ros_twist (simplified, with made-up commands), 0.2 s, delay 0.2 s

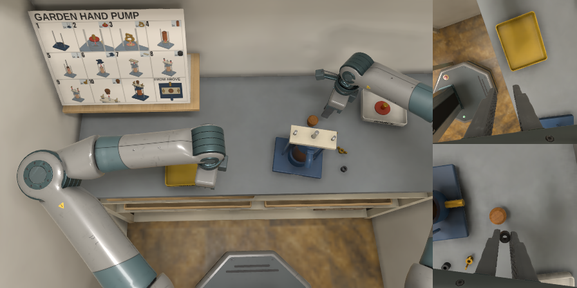R 704 -229 888, -1 1 -100, 89 -45 -1, 18. L 451 179 1009, 0 0 -100, 98 -18 0, 31. Base. Camera 208 165 1916, 35 -1 -94, -2 -100 0

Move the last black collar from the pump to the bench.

right_twist: {linear: {x: 0.025, y: -0.031, z: -0.094}, angular: {x: 0.04, y: 0.01, z: 0.08}}
right_gripper: {position: 0.009}
left_twist: {linear: {x: 0.000, y: 0.000, z: 0.000}, angular: {x: 0.00, y: 0.00, z: 0.00}}
left_gripper: {position: 0.031}
cmd_vel: {linear: {x: 0.000, y: 0.000}, angular: {z: 0.00}}
